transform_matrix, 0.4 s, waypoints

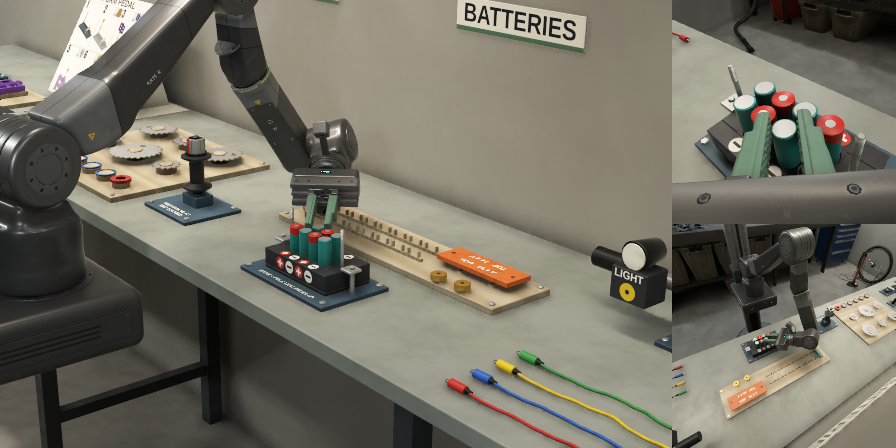R 496 -113 88, -66 -67 -34, -71 71 -2, 20. Camera -532 -1463 693, 58 74 -34, 79 -62 1
matrix: -0.254 -0.705 -0.662 0.496 -0.226 0.709 -0.669 -0.113 0.940 -0.020 -0.340 0.088; gripper: 0.020

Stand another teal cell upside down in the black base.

matrix: -0.253 -0.705 -0.663 0.495 -0.221 0.709 -0.670 -0.113 0.942 -0.023 -0.335 0.087; gripper: 0.035
